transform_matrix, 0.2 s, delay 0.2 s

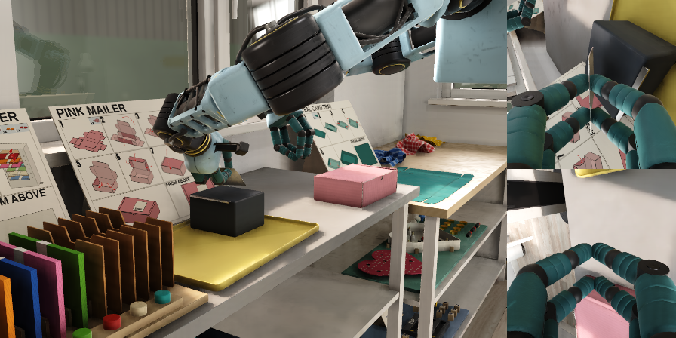R 461 -78 144, -50 3 -86, 86 -5 -51, 0, tips 18 -6 130, 19 7 131, -19 9 130, -19 -4 130. L 505 176 142, 26 -81 -53, -16 50 -85, 0, tips 18 4 130, 19 -8 130, -19 -7 130, -19 5 130. Base. Camera -138 1003 344, 55 -81 -19, -83 -56 0
right matrix: 0.058 0.861 -0.505 0.461 0.998 -0.050 0.029 -0.078 0.000 -0.506 -0.863 0.144; gripper: 0.000; thumb: 0.018 -0.006 0.130; index: 0.019 0.007 0.131; middle: -0.019 0.009 0.130; ring: -0.019 -0.004 0.130
left matrix: -0.951 -0.157 0.265 0.505 -0.308 0.501 -0.809 0.176 -0.005 -0.851 -0.525 0.142; gripper: 0.000; thumb: 0.018 0.004 0.130; index: 0.019 -0.008 0.130; middle: -0.019 -0.007 0.130; ring: -0.019 0.005 0.130
base: 0.000 0.000 0.000

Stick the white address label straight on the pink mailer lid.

right matrix: 0.059 0.862 -0.503 0.461 0.998 -0.050 0.031 -0.079 0.002 -0.504 -0.864 0.145; thumb: 0.018 -0.005 0.130; index: 0.019 0.003 0.129; middle: -0.019 0.005 0.129; ring: -0.019 -0.001 0.129
left matrix: -0.782 -0.330 0.529 0.470 -0.624 0.402 -0.670 0.121 0.009 -0.854 -0.520 0.145; thumb: 0.018 -0.004 0.126; index: 0.019 0.005 0.123; middle: -0.019 0.007 0.123; ring: -0.019 -0.004 0.126
